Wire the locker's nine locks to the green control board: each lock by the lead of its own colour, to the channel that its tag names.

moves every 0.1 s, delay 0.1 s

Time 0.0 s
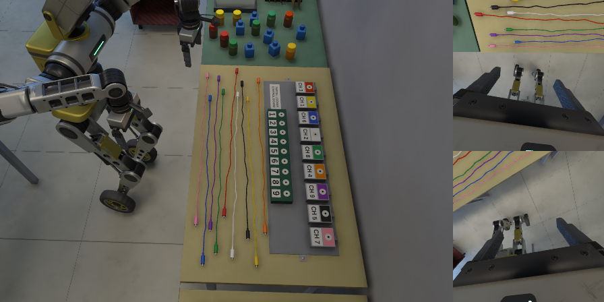C558 R430721401500600500473500404110e360666383 L474721487500600500473500404110e455678555

hold
R500497500 L500497500
R500490500e500491500 L500490500e500491500
R500482500e500482500 L500482500e500482500
R500479500e500478500 L500479500e500478500
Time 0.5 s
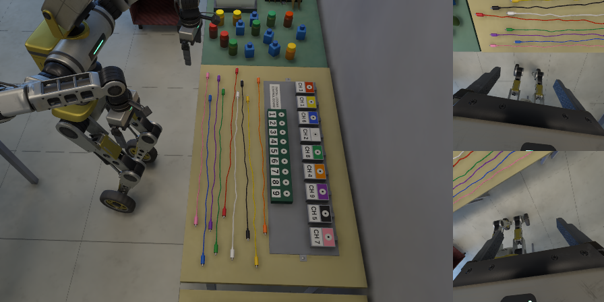C558 R430718401500600500473500404110e360665383 L474718487500600500473500404110e455677555

R500482500e500480500 L500482500e500480500
R500488500e500485499 L500488500e501486500
L500495500
hold
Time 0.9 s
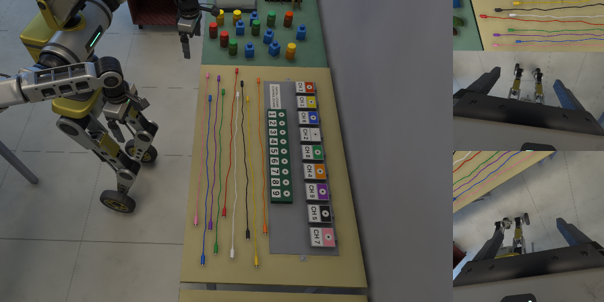C558 R430711401500600500473500404110e360656383 L474711487500600500473500404110e455668555

hold
hold
hold
B501500494
B503500482
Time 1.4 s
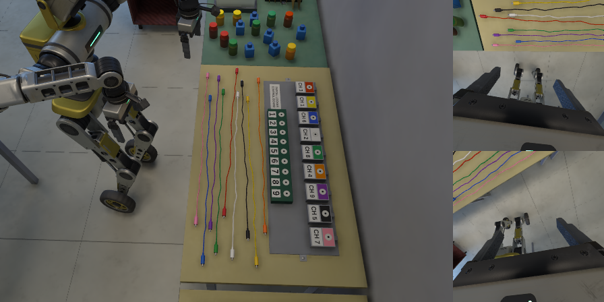C558 R430711401500600500473500404110e360656383 L474711487500600500473500404110e455668555

L500500499 B506500467
R499500499 B509500453
L500500498 B510499442
B511499434
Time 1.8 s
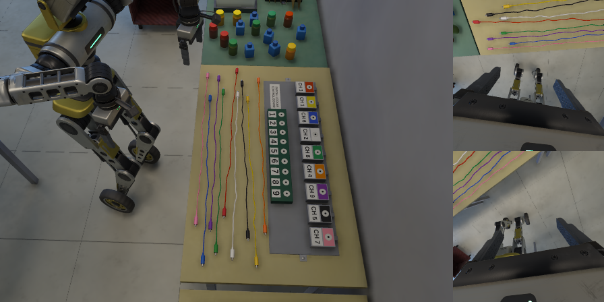C558 R423711395500600500464500407110e352656383 L475711476500600500464500407110e462668546

R499500499 L499500499 B512499430
B513499429
B512499431
B511500437
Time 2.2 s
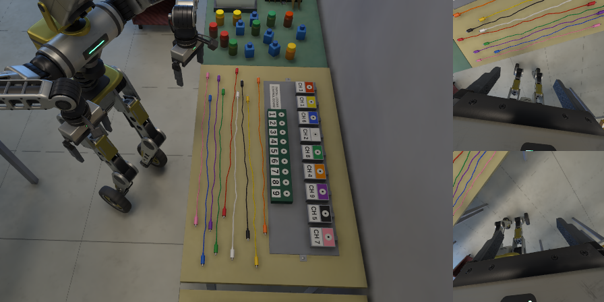C558 R405711383500600500446500416110e333656386 L473711451500600500445500416110e475668522

B510500446
B508500458
R501500500 L501500501 B505500471
B502500486
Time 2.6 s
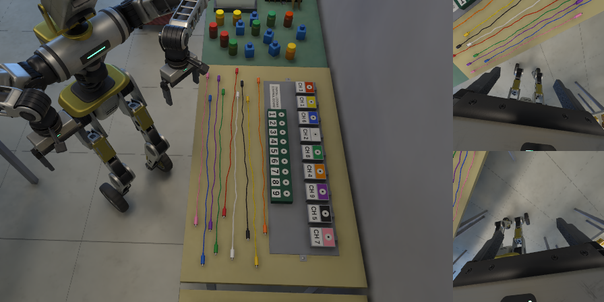C558 R389711376500600500432500426110e319656391 L468711431500600500432500427110e482668501

R501499501 B506500497
L501500501 B519500501
B535500500
R503502497 B547500499
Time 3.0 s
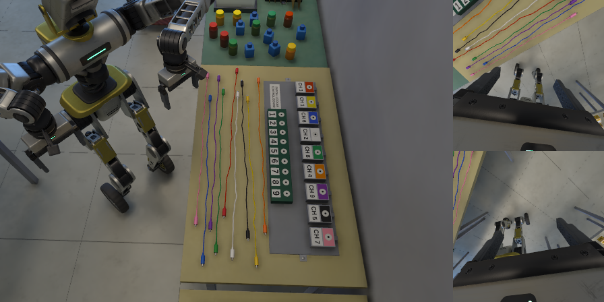C558 R389711373500600500430500428110e319656390 L469711428500600500430500428110e485668496

B552500499
B551500499
B544499499
B531499499
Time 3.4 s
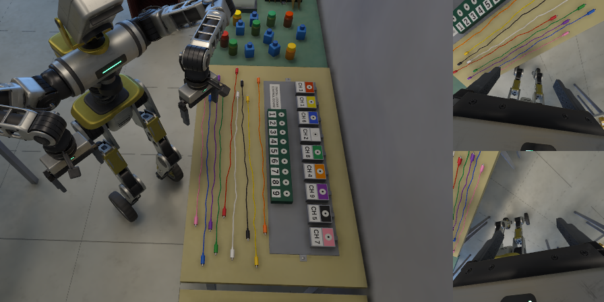C558 R405711357500600500430500428110e335656375 L485711412500600500430500428110e500668481

L498499501 B514500499
B503501505
B503500516
B509500528
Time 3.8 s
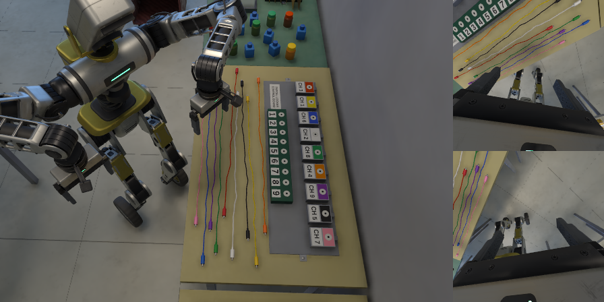C558 R411711351500600500430500428110e341656368 L491712405500600501430500429110e506668475

R503502498 B516500540
L502501500 B520501551
B524501561
R501499501 L501500502 B526502568
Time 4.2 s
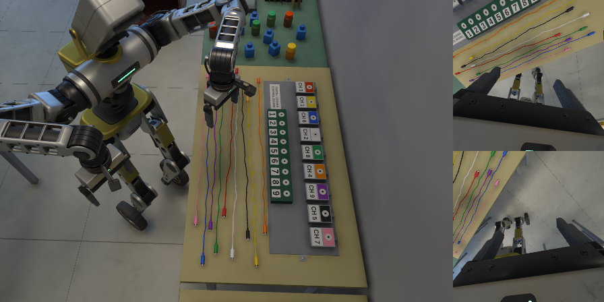C558 R426711350500600500438500422110e358656359 L500711411500600500437500422110e509668484

B528502572
B528502574
R500500501 B528502575
B527502573
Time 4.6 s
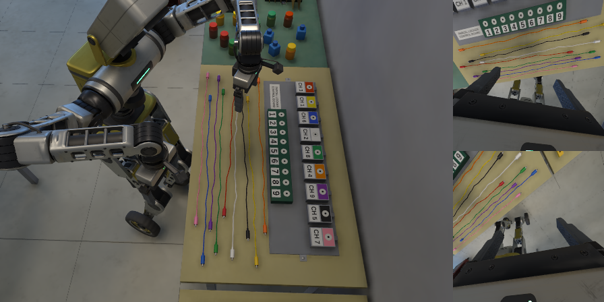C558 R464711352500600500458500409110e392656345 L521711430500600500458500409110e512668501

B526502568
B523501561
B520501552
B516501542
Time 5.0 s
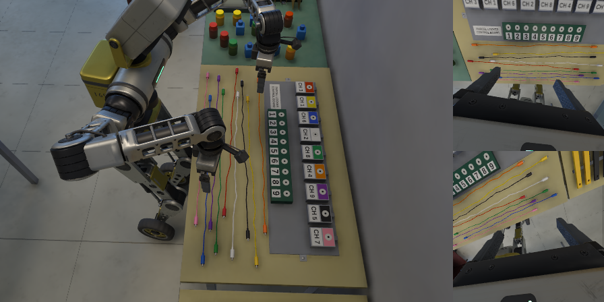C558 R492711361500600500476500403110e426656340 L534711447500600500475500403110e512668517

B512500531
R499500499 L500500499 B507500519
L499499498
R498500499 L499499498
